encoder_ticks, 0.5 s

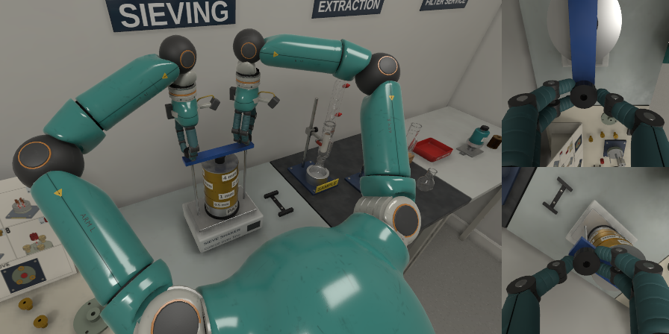R joints 165 57 -104 90 -45 94 109, 456 -86 331, 0 1 -100, -66 75 1, 22, tips 0 -20 145, 12 19 146, -12 19 146. L joints 143 55 -69 90 -61 110 -109, 454 75 331, 0 0 -100, -100 6 0, 23, tips 0 20 145, 12 -20 147, -12 -20 146. Torso joints 360. Base. Camera -99 218 729, 67 -39 -63, -48 -88 4
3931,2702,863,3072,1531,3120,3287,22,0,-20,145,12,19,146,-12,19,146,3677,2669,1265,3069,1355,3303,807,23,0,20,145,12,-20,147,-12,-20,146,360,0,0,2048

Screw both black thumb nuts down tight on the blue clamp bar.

3982,2691,788,3078,1567,3084,3846,7,0,-6,139,12,7,142,-12,9,143,3647,2662,1312,3069,1335,3327,234,8,0,6,140,12,-8,143,-12,-10,143,359,0,0,2048
